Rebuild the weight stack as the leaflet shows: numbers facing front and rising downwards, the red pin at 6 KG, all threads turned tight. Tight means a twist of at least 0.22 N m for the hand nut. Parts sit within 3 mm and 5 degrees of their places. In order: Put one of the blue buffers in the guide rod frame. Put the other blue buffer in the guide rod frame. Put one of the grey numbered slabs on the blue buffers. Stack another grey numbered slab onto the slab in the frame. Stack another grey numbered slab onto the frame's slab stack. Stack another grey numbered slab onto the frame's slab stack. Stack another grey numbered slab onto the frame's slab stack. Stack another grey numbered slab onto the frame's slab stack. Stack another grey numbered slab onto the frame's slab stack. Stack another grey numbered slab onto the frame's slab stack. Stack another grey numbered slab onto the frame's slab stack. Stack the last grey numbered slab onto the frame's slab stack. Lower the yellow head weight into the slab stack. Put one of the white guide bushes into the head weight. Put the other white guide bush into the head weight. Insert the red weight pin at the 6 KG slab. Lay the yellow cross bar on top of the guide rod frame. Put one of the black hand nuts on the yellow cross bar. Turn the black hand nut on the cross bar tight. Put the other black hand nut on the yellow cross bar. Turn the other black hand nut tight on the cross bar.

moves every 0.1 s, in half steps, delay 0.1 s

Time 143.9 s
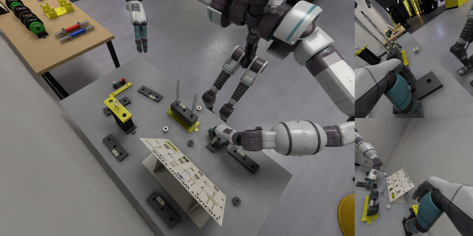C560 R464622418504595469513469406067t521514653i529601655m506601655e467600570 L566713340499600501573501432053t521480653i530406655m506406654e691631322

Lt501488499i500507499m500503499
Lt502473494i499515496m500507497
Lt503463491i499522495m500511497
Lt503465491i499522494
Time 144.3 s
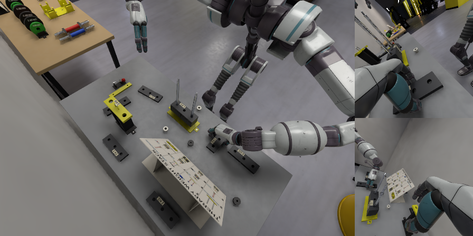C560 R464622418504595469513469406067t521514653i529601655m506601655e467600570 L566713340499600501573502432051t521479653i530408655m506407654e691631322

L500502500t504464491i500525494m501514497
L500500500
L500498500
hold
L500496500
L500490500
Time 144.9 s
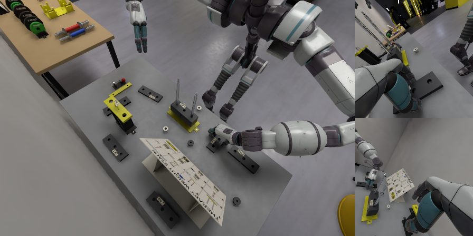C560 R464622418504595469513469406067t521514653i529601655m506601655e467600570 L566713340499600501573502432049t521478653i530408655m506408655e691631322

L500478500
L500462500e504482499
L500452500500500500500e504480499
L500448500e502482499
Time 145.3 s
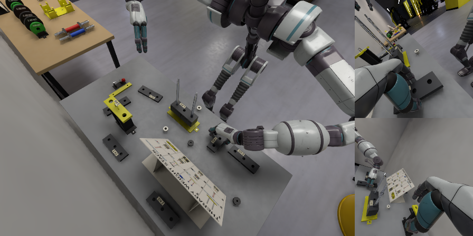C560 R464622418504595470513469406067t521514653i529601655m506601655e467600570 L566709340498600501573502432049t521478653i530409655m506408655e692629322

L501460502
L498478501
hold
L500494500
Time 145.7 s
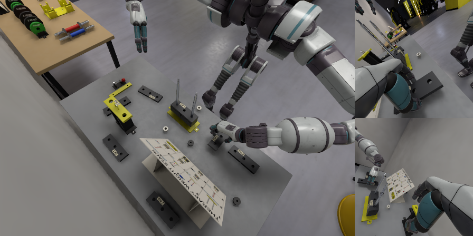C560 R464622418504595469513469406067t521514653i529601655m506601655e467600570 L566703340499600501573502432049t521478653i530409655m506408655e693627322

hold
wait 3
L501494502
hold
hold
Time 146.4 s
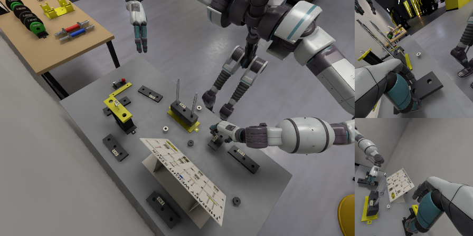C560 R464622418504595470513469406067t521514653i529601655m506601655e467600570 L566703340499600501573502432049t521478653i530409655m506408655e693627322

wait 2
Le495482495
Le494472493
Le492472494
Le495474495
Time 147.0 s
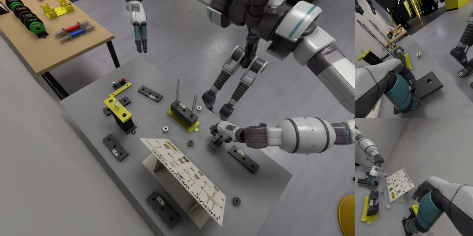C560 R464622418504595470513469406067t521514653i529601655m506601655e467600570 L566703340499600501573502432049t521478653i530409655m506408655e692624321

Le495474495
Le495474495
Le490472494
Le490474494
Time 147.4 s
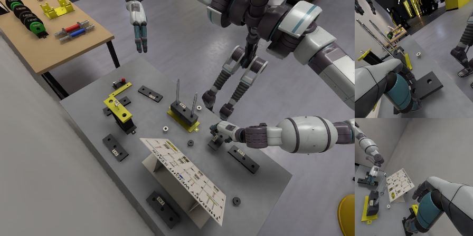C560 R464622418504595470513469406067t521514653i529601655m506601655e467600570 L566703340498600501573502432049t521478653i530409655m506408655e691619320

Le493474496
Le490466494
Le488468495
Le491474496
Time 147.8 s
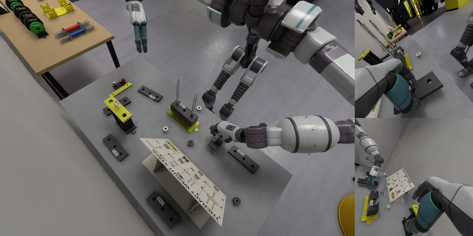C560 R464622418504595470513469406067t521514653i529601655m506601655e467600570 L566703340498600501573502432049t521478653i530409655m506408655e689613319

Le491468496
Le491468496
L500492500e489470497
Le484468496
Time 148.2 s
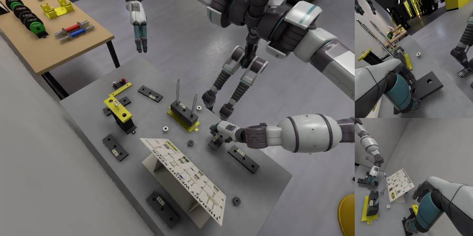C560 R464622418504595469513469406067t521514653i529601655m506601655e467600570 L566703340498600501573502432049t521478653i530409655m506408655e687607318

Le484464496
Le484468496
Re500500500 Le485470498
hold
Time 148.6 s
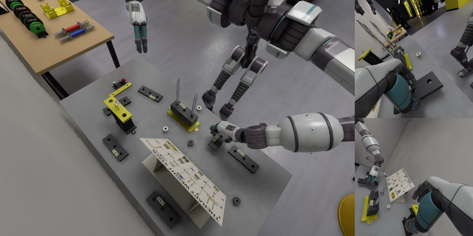C560 R464622418504595470513469406067t521514653i529601655m506601655e467600570 L566703340498600501573502432049t521478653i530409655m506408655e684600317

hold
hold
L503470512500514500500e504506501
L504444528500530500500e508516500
